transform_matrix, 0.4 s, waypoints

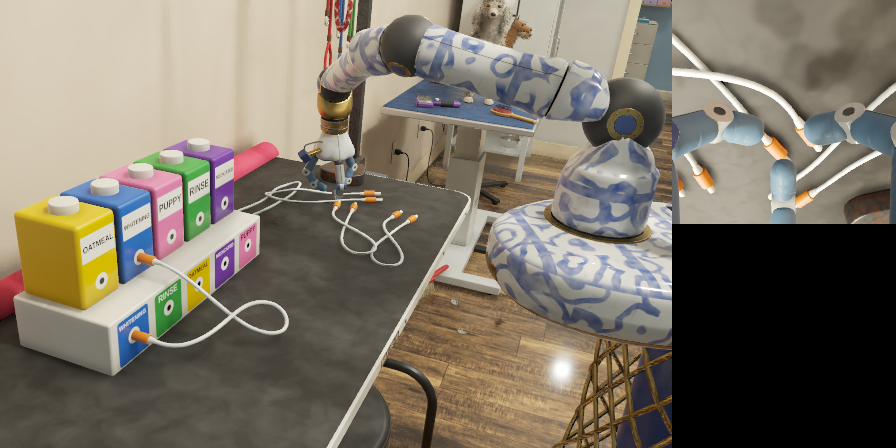R 450 -453 62, -5 -10 -99, 24 -97 9, 30, tips 0 -23 133, 20 11 132, -20 11 133. Base. Camera 529 910 582, -6 -91 -40, -100 4 7
matrix: 0.968 0.244 -0.051 0.450 0.238 -0.966 -0.101 -0.453 -0.074 0.086 -0.994 0.062; gripper: 0.030; thumb: 0.000 -0.023 0.133; index: 0.020 0.011 0.132; middle: -0.020 0.011 0.133
base: 0.000 0.000 0.000

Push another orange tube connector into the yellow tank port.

matrix: 0.968 0.245 -0.048 0.451 0.239 -0.966 -0.103 -0.454 -0.072 0.088 -0.994 0.042
